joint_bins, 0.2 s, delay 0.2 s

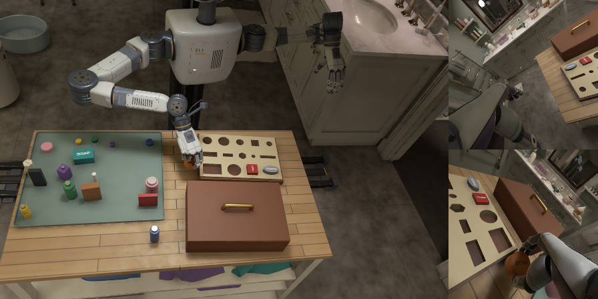R joints 91 57 -92 126 -122 69 -119, 504 -169 85, 0 0 -100, 97 24 0, 47, tips 15 15 124, 24 77 125, 6 77 125, -10 40 59, -21 41 53. L joints 95 88 -51 121 93 -97 33, 400 391 299, 0 0 -100, -100 0 0, 96, tips 15 12 123, 21 -106 124, 4 -106 125, -13 -107 122, -28 -104 102. Torso joints 622. Base. Camera 1244 -475 1153, -55 32 -77, 33 93 15

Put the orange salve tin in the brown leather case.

127 99 129 110 124 136 140 85 128 128 128 128 128 128 128 128 128 128 128 128 128 128 128 128 128 128 128 128 128 128 255 128 128 128 128 128 128 128 128 128 128 128 128 128 128 128 129 128 128 128
